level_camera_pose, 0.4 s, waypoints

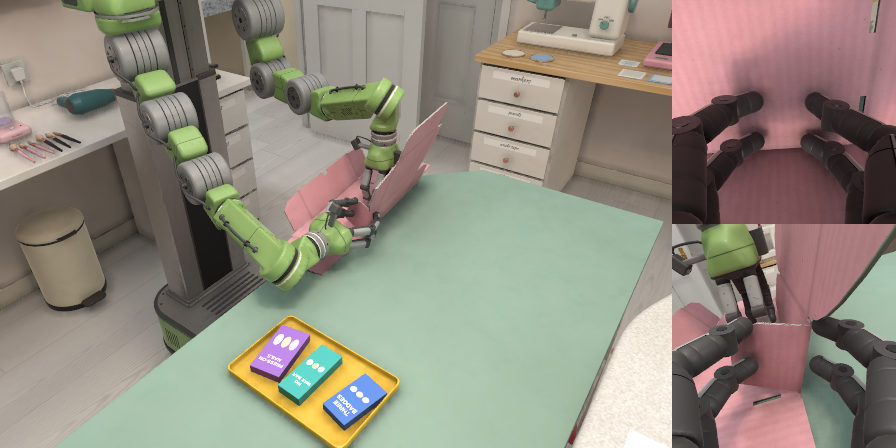R 38 654 982, 62 9 78, 75 24 -62, 44, tips 18 -31 147, 18 29 147, -18 29 147, -18 -30 147. L 94 700 1135, 0 100 0, 62 0 78, 31, tips 19 23 146, 18 -24 146, -18 -24 146, -18 22 146. Base. Camera 1517, -2 57 82, 100 3 0
R509664496562509578575524438044t500500500i500500500m500500500r500500500 L524675534500600500562500578031t500500500i500500500m500500500r500500500 B500500500

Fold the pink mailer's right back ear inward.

R509664496558506581578525442040t500503500 L523676534500600500562500579037i500494502m500498501r500499500 B501500500
